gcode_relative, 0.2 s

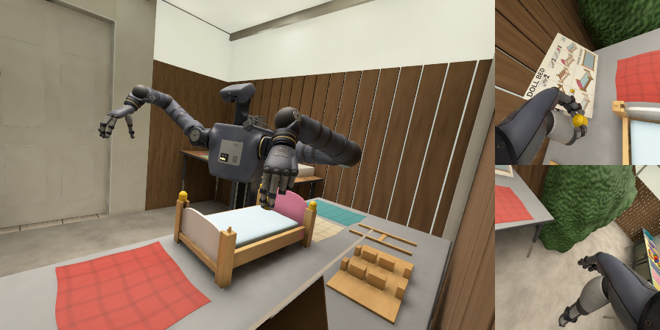R 443 -360 292, 0 0 -100, 100 0 0, 96, tips 15 -12 123, 21 106 124, 4 106 125, -13 107 122, -28 104 102. L 582 380 229, 0 -1 -100, -96 -27 1, 17, tips 15 -29 124, 24 -60 125, 5 -62 125, -10 -42 56, -22 -42 51. Base. Camera 1069 540 390, -90 -41 -16, -44 89 13

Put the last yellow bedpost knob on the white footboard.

T2 G91 G1 X16.2 Y-35.9 Z0.5 A-0.2 B-0.1 C-5.9 S1.7
